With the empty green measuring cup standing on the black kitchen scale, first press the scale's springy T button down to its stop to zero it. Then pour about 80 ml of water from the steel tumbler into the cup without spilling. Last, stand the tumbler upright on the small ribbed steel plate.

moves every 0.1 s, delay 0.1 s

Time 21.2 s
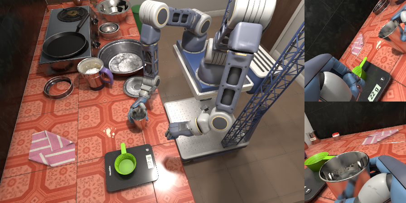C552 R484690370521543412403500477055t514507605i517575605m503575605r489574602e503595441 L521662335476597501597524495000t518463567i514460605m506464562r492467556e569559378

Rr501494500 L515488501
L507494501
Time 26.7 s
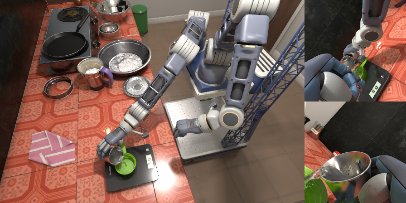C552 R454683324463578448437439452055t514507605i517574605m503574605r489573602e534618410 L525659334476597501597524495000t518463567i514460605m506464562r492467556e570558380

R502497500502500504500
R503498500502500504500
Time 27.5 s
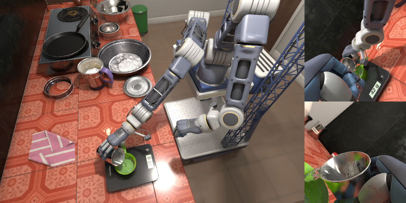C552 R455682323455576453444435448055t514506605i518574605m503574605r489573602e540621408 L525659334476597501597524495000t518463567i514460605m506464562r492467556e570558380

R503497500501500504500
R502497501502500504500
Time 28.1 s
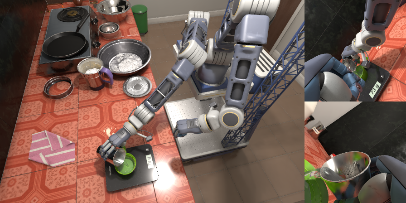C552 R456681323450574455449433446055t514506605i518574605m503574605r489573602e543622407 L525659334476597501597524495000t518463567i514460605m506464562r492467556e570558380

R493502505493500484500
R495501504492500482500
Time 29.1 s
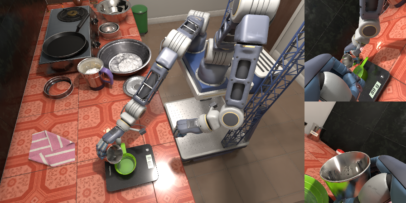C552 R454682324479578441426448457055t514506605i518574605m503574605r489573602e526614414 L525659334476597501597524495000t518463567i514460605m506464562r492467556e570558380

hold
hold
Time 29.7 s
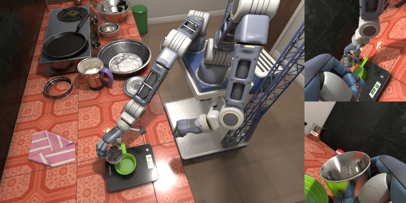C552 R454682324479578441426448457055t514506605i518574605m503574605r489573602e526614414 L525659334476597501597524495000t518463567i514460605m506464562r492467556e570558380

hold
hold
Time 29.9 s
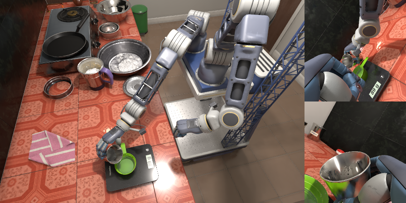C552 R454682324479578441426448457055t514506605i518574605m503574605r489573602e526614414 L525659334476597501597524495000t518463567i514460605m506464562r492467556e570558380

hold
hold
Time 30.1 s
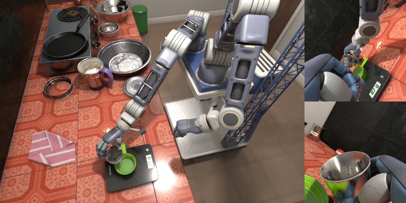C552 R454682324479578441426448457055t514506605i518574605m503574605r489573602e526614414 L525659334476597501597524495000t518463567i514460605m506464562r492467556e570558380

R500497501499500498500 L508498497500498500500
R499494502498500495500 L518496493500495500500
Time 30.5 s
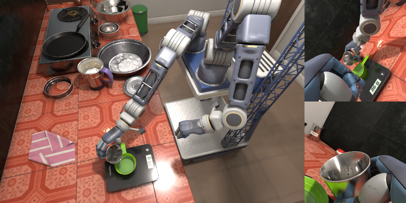C552 R454682324482578440424450458055t514506605i518574605m503574605r489573602e524613415 L528659333476597501597524498000t518463567i514460605m506464562r492467556e571557380

R495488510493503487500 L549493483500486500500
R497486515491506486500 L552493484500486500500
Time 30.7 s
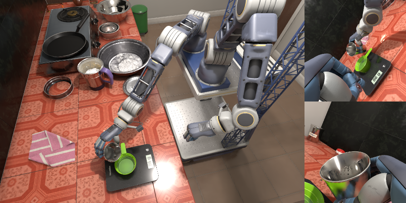C552 R453679325488576436419455461055t514506605i518574605m503574605r489573602e519610419 L539657327476597498597524509000t518463567i514460605m506464562r492467556e576557381

R501489522491510489500 L553493487500486500500
R505493527492513492500 L554494489499485500500
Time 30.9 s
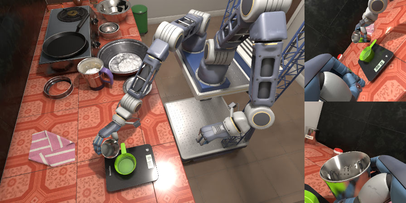C552 R452677329492572431413461469055t514506605i518574605m503574605r489573602e519605422 L550656324476597496595524519000t518463567i514460605m506464562r492467556e580556381

R508496531493516496500 L555494492499485500500
R510498533494518499500 L555495496500486500500
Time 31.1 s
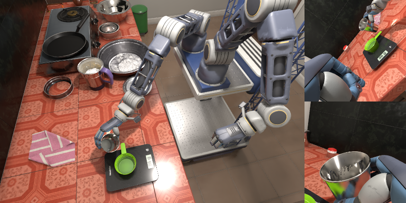C552 R453676333490570429410464477055t514506605i518574605m503574605r489573602e520602422 L559655322477597493593524527000t518463567i514460605m506464562r492467556e582556381

R511498533495519500500 L555495499500486500500
R510499534495519500500 L555495501500485500500
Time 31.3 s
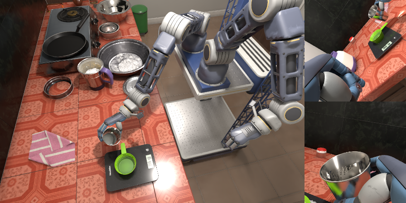C552 R456676341479566428407464495055t514506605i518574605m503574605r489573602e528597420 L573654320478597490589524539000t518463567i514460605m506464562r492467556e587556382

R510499534495518500500e524491494 L555496504500485500500
R511499533495518500500 L554497507500485500500
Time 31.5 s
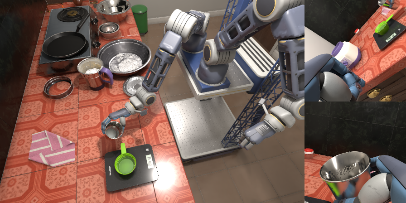C552 R457675347471564428407464506055t514506605i518574605m503574605r489573602e530596419 L582653320479597488585525547000t518463567i514460605m506464562r492467556e589556383

R511498533495519500500 L554497511500485500500
R511499533495519500500 L554497514500486500500
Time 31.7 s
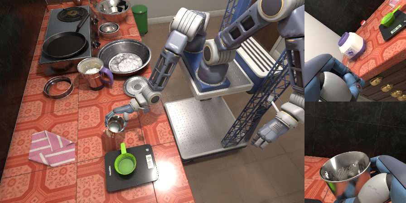C552 R459675354462561430408465519055t514506605i518574605m503574605r489573602e535594418 L594653321480597486579525556000t518463567i514460605m506464562r492467556e592556384

R511499532495519499500 L553497516500486500500
R511499532495519499500 L552498518500485500500
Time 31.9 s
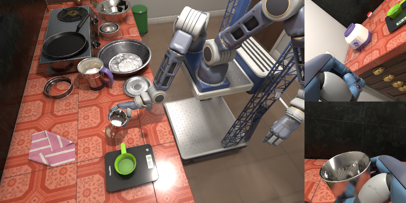C552 R461675363450558435413467537055t514506605i518574605m503574605r489573602e540592417 L608652324482597483571525566000t518463567i514460605m506464562r492467556e597556386

R511499532495518500500 L550498521500486500500
R510499532494518500500 L545498522500487500500
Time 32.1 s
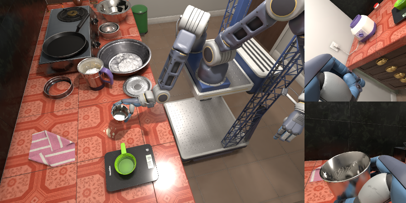C552 R463675369442556440419469550055t514506605i518574605m503574605r489573602e542591417 L619652327484597481563525574000t518463567i514460605m506464562r492467556e601556387

R510498532494518500500 L535499518500490500500
R510498532495519499500 L523499513500493500500
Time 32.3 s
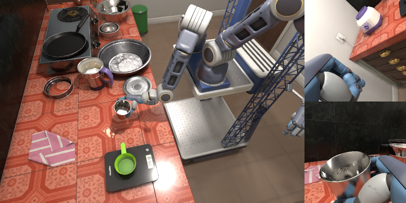C552 R465675375436554445424471558055t514506605i518574605m503574605r489573602e543591417 L626652331485597480558525578000t518463567i514460605m506464562r492467556e602556387

R510499531495519499500 L512499507
R510500532495518500500
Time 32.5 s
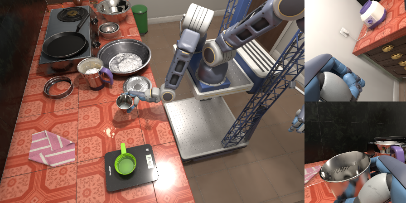C552 R467675382429552452433473569055t514506605i518574605m503574605r489573602e544589418 L632652333486597480553525581000t518463567i514460605m506464562r492467556e604556388

R510499532495518500500
R509498531495519499500
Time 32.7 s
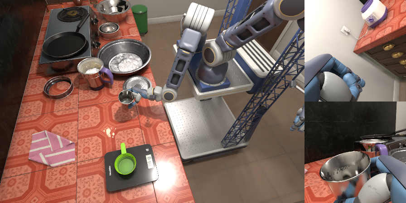C552 R469675388424550460443476579055t514506605i518574605m503574605r489573602e544589418 L633652334486597479553525581000t518463567i514460605m506464562r492467556e604556388

R509498531495519499500
R509499532494518500500
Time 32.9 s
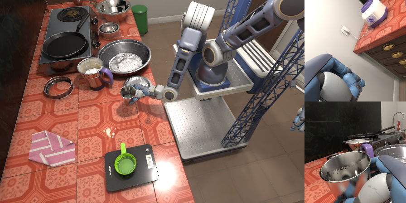C552 R471675397418549471458481588055t514506605i518574605m503574605r489573602e544588419 L633652334486597480553525581000t518463567i514460605m506464562r492467556e604556388

R509499532494518500500
R509498531495519499500
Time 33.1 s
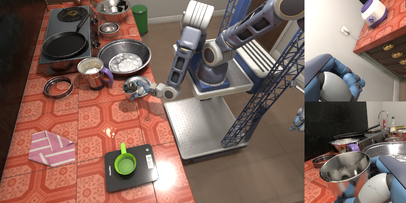C552 R473675402415548478467484593055t514506605i518574605m503574605r489573602e544587419 L632652334486597480553525581000t518463567i514460605m506464562r492467556e604556388

R510498531495519499500
R509499532495518500500
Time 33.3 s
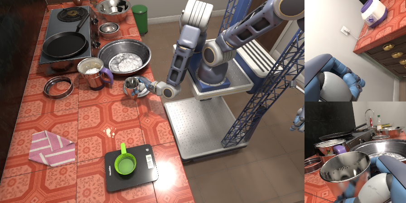C552 R475674411413548491483488598055t514506605i518574605m503574605r489573602e542585421 L632652334486597480553525581000t518463567i514460605m506464562r492467556e604556388

R509502532495518500500
R509505532495518499500
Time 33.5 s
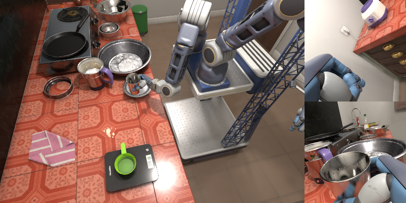C552 R477675418412548501496492600055t514507605i518574605m503574605r489573602e540585422 L632652334486597480553525581000t518463567i514460605m506464562r492467556e604556388

R508510531496515499500e494502501
R507514527497511500500
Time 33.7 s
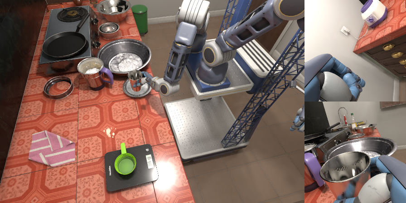C552 R478676423413549508506495600055t514507605i518574605m503574605r489573602e539584422 L632652334486597480553525581000t518463567i514460605m506464562r492467556e604556388

R505514518498506500500
R503511511499503500500
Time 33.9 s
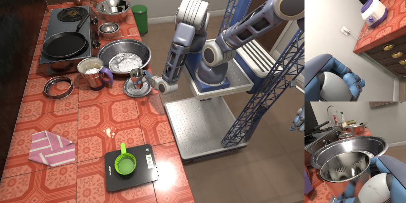C552 R480680430414549515516498599055t514507605i518574605m503574605r489573602e538586422 L632652334486597480553525581000t518463567i514460605m506464562r492467556e604556388

R501506505
hold
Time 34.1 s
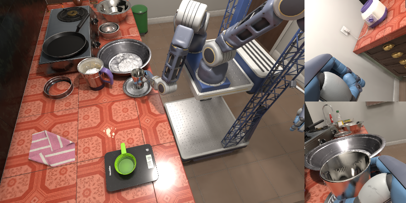C552 R481682432414549516517498598055t514507605i518574605m503574605r489573602e538587421 L632652334486597480553525581000t518463567i514460605m506464562r492467556e604556388

R501499501
hold
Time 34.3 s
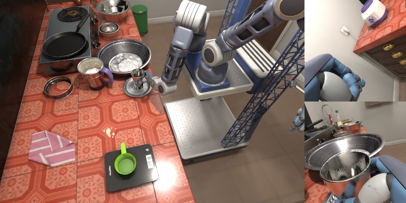C552 R481682432414549516518498598055t514507605i518574605m503574605r489573602e537588421 L632652334486597480553525581000t518463567i514460605m506464562r492467556e604556388

hold
R500501500
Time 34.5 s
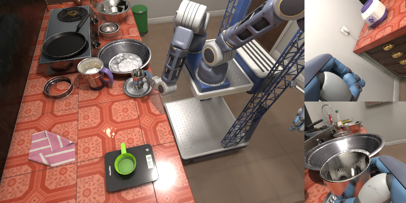C552 R481682432414549516517498598055t514507605i518574605m503574605r489573602e537588421 L632652334486597480553525581000t518463567i514460605m506464562r492467556e604556388

R500505500
R501509501
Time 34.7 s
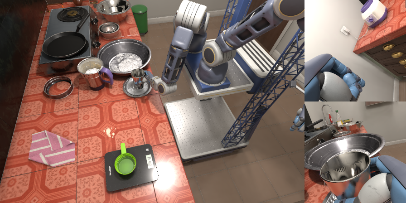C552 R481683432414549516517498598055t514507605i518574605m503574605r489573602e537589420 L632652334486597480553525581000t518463567i514460605m506464562r492467556e604556388

R502511501
R502511501499500499500
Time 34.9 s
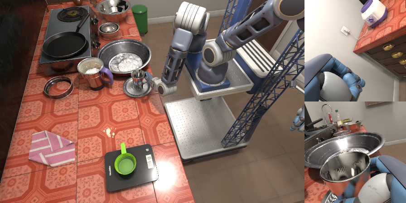C552 R481685432414549516517498598055t514507605i518574605m503574605r489573602e537591419 L632652334486597480553525581000t518463567i514460605m506464562r492467556e604556388

R501510500
R500507501
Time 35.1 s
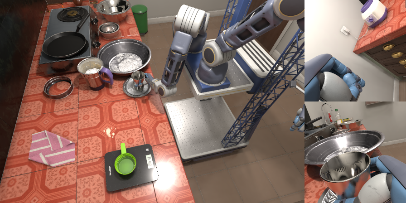C552 R481688432415550516518499598055t514507605i518574605m503574605r489573602e536592419 L632652334486597480553525581000t518463567i514460605m506464562r492467556e604556388

R501504501
hold
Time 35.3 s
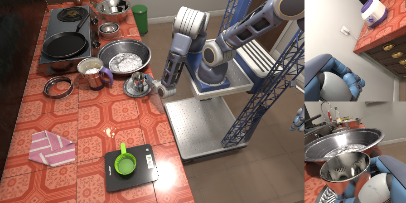C552 R481689432415550516518499598055t515507605i518574605m503574605r489573602e536593418 L632652334486597480553525581000t518463567i514460605m506464562r492467556e604556388

hold
hold
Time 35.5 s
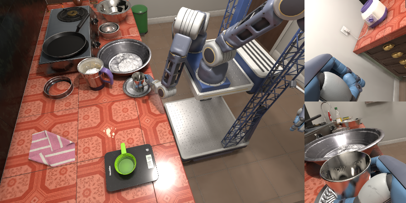C552 R481689432415550516518499598055t515507605i518573605m504574605r489573602e536593418 L632652334486597480553525581000t518463567i514460605m506464562r492467556e604556388

R500501501t500524496i499487499m500492499r500497500
Rt499500500i500499500m500499500r500500501
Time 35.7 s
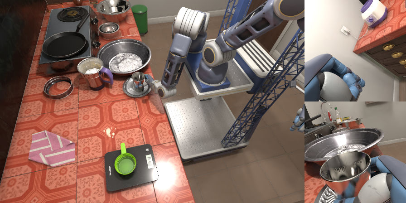C552 R481689432415550516518499598055t515506605i518573605m504574605r489573602e536593418 L632652334486597480553525581000t518463567i514460605m506464562r492467556e604556388

Rt500498500i500502500m500502500r500502500
Rt500497500i500504500m500504500r500504500
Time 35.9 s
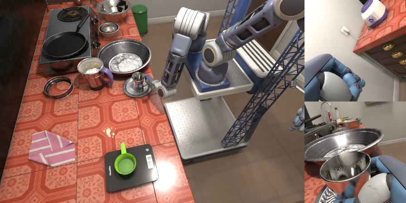C552 R481689432415550516518498598058t515504604i518574605m504575605r489573602e536593418 L632652334486597480553525581000t518463567i514460605m506464562r492467556e604556388

Rt499489499i500510500m500511500r500510500
Rt499487499i500513499m500513500r500510500
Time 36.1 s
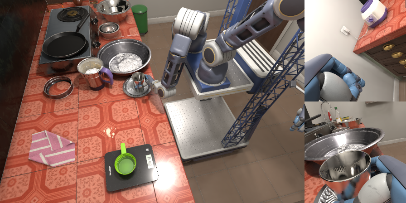C552 R481690432415550516518499598061t515503604i518576605m504576605r489575602e536593418 L632652334486597480553525581000t518463567i514460605m506464562r492467556e604556388

Rt498492500i499506500m500506500
Rt499499500i499500500m500499500
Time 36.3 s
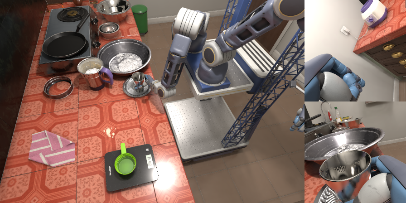C552 R481690432415550516518499598081t514492604i518587605m504587605r489583602e536593418 L632652334486597480553525581000t518463567i514460605m506464562r492467556e604556388

R503498500t499498500i500502500m500503500r500506500
R508495499
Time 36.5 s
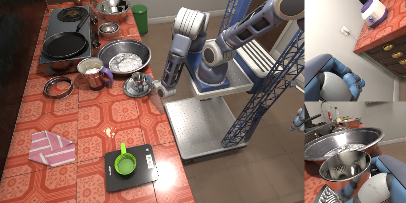C552 R481690432415550516518499598081t513492604i518586605m504586605r489584602e536593418 L632652334486597480553525581000t518463567i514460605m506464562r492467556e604556388

R516491498
R525487497
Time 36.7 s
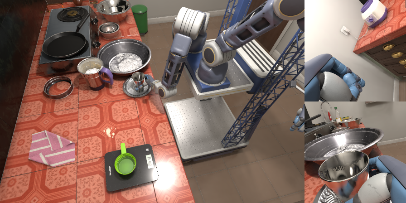C552 R482689432415550516517499598081t513490603i518589604m504589606r489589602e537593418 L632652334486597480553525581000t518463567i514460605m506464562r492467556e604556388

R533480496
R538472495
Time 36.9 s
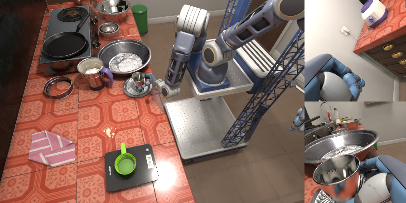C552 R487687431415550516517499598081t513490603i518589604m504590605r489590602e539590419 L632652334486597480553525581000t518463567i514460605m506464562r492467556e604556388

R536469496
R530470497
